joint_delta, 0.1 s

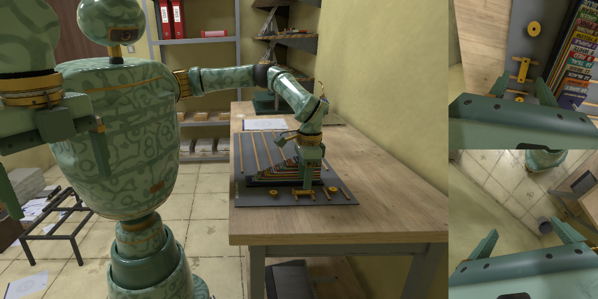R joints 135 67 -101 113 164 -136 99, 386 -334 283, 0 0 -100, 0 100 0, 110. L joints 105 34 -109 81 126 -92 104, 556 219 65, -1 1 -100, -54 84 1, 54. Torso joints 333. Base. Camera 753 -461 463, -53 75 -40, 82 56 -5

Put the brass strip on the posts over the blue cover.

L488501500501485514497500
